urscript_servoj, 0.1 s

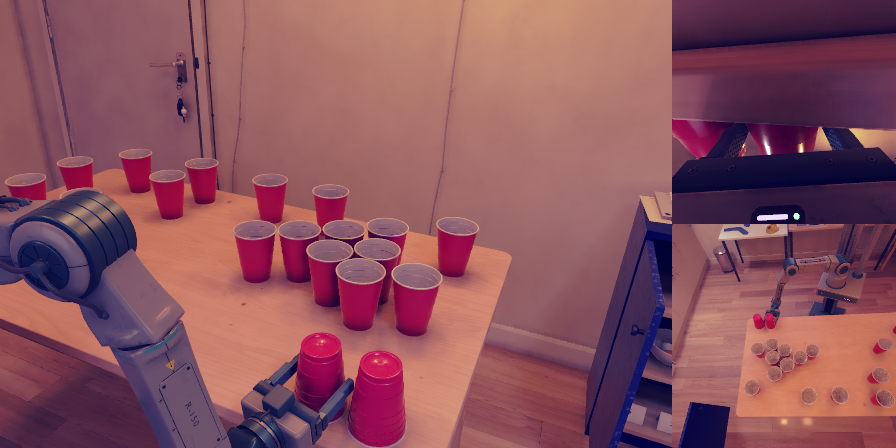R joints 56 76 0 88 -66 -92 15, 561 -383 59, 97 19 14, -19 98 1, 85. Torso joints 484. Base. Camera 133 -866 620, 62 66 -43, 74 -67 3
servoj([0.9798, 1.3195, -0.0032, 1.5373, -1.1514, -1.6045, 0.2695])
rq_move(59)
set_torso([0.484])
set_base([0.000, 0.000, 0.0000])

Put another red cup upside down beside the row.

servoj([0.9826, 1.2554, -0.0107, 1.6007, -1.1463, -1.6035, 0.2464])
set_base([0.000, 0.000, -0.0004])
